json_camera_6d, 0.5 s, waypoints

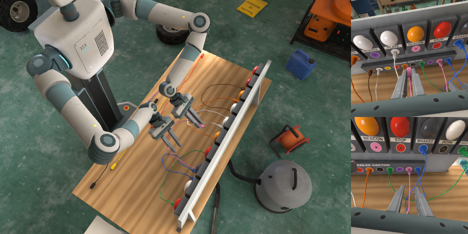R 6 158 1362, 53 75 40, -68 66 -32, 32. L 123 37 1358, 62 65 44, -52 76 -38, 14. Base. Camera 1446, -2 -46 -89
{"right": {"position": [0.006, 0.158, 1.362], "rotation": [0.503, 0.105, -0.858, -0.682, 0.657, -0.320], "gripper": 0.032}, "left": {"position": [0.123, 0.037, 1.358], "rotation": [0.584, -0.010, -0.812, -0.521, 0.762, -0.385], "gripper": 0.014}, "base": [0.000, 0.000, 0.000]}

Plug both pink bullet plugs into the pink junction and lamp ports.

{"right": {"position": [-0.057, 0.070, 1.449], "rotation": [0.171, 0.284, -0.944, -0.965, 0.241, -0.102], "gripper": 0.032}, "left": {"position": [0.125, 0.050, 1.353], "rotation": [0.584, -0.010, -0.812, -0.522, 0.761, -0.385], "gripper": 0.000}, "base": [0.000, 0.000, 0.000]}
